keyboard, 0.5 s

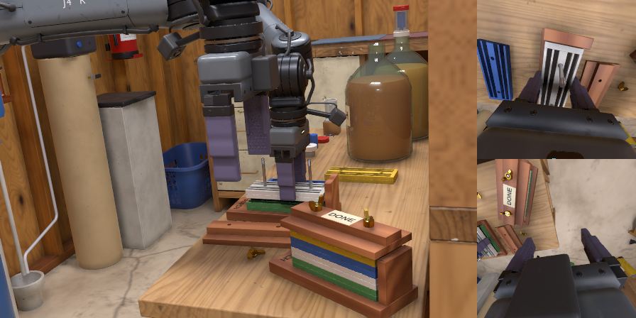R -10 169 609, 0 100 0, -37 0 -93, 94. L 69 334 955, -1 100 1, -40 0 -92, 55. Base. Camera 1111, -3 27 96, 99 10 0

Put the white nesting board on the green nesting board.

L> f8 z17
